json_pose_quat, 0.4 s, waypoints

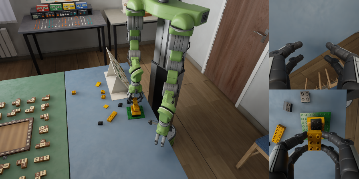R 306 73 134, 1 0 -100, -83 56 -1, 25, tips 19 -19 146, 18 22 146, -18 21 146, -18 -20 145. L 399 418 120, 0 0 -100, -89 -45 0, 54, tips 18 34 147, 18 -35 147, -18 -35 147, -18 35 147. Base. Camera 976 798 1074, -51 -56 -65, -75 66 2
{"right": {"position": [0.306, 0.073, 0.134], "rotation": [0.003, -0.472, 0.882, -0.002], "gripper": 0.025, "thumb": [0.019, -0.019, 0.146], "index": [0.018, 0.022, 0.146], "middle": [-0.018, 0.021, 0.146], "ring": [-0.018, -0.020, 0.145]}, "left": {"position": [0.399, 0.418, 0.120], "rotation": [0.001, -0.851, 0.525, 0.000], "gripper": 0.054, "thumb": [0.018, 0.034, 0.147], "index": [0.018, -0.035, 0.147], "middle": [-0.018, -0.035, 0.147], "ring": [-0.018, 0.035, 0.147]}, "base": [0.000, 0.000, 0.000]}

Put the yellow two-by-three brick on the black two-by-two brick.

{"right": {"position": [0.300, 0.076, 0.128], "rotation": [-0.001, -0.479, 0.878, 0.000], "gripper": 0.010, "thumb": [0.018, 0.004, 0.135], "index": [0.018, -0.012, 0.129], "middle": [-0.018, -0.011, 0.130], "ring": [-0.018, 0.011, 0.130]}, "left": {"position": [0.400, 0.418, 0.120], "thumb": [0.018, 0.035, 0.146], "index": [0.018, -0.036, 0.146], "middle": [-0.018, -0.035, 0.146]}}
